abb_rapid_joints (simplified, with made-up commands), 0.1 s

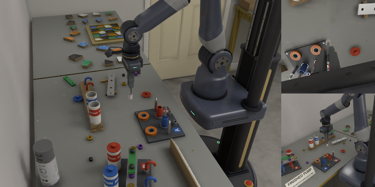R joints 1 20 102 0 58 0, 427 -5 146, 1 0 -100, 0 -100 0, 8. Torso joints 420. Base. Camera 702 975 808, -25 -78 -57, -96 30 2
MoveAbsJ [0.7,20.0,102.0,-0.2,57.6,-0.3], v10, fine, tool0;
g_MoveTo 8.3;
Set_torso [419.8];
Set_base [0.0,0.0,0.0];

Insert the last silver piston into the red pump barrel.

MoveAbsJ [-5.2,14.0,108.7,0.0,57.2,5.5], v400, fine, tool0;
g_MoveTo 0.4;
Set_base [0.1,0.0,0.0];
